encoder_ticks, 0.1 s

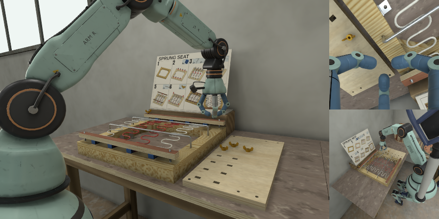R joints 21 28 81 6 61 -49, 512 -195 104, 1 2 -100, 90 43 1, 25, tips 0 -21 132, 18 10 133, -18 10 132. Torso joints 152. Base. Camera -234 -480 283, 81 56 -18, 56 -83 -4
2290,2362,2968,2115,2742,1487,25,0,-21,132,18,10,133,-18,10,132,152,0,0,2048

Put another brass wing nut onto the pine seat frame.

2353,2381,2942,2123,2755,1349,26,0,-21,132,18,10,133,-18,10,132,152,0,0,2048
